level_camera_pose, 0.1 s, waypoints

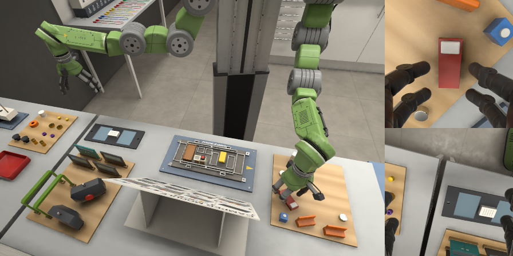R -545 573 779, 0 100 0, 100 0 -1, 126, tips 18 -74 147, 18 74 147, -18 74 147, -18 -74 147. L 293 726 328, 0 100 -1, -93 0 -37, 43, tips 18 30 147, 18 -30 147, -18 -30 147, -18 30 147. Base. Camera 776, -5 74 67, 100 6 0
R364643445500600500600500499126t500500500i500500500m500500500r500500500 L573681332500600499407500463043t500500500i500500500m500500500r500500500 B500500500

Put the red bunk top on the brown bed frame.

L573684332500600499407500464044
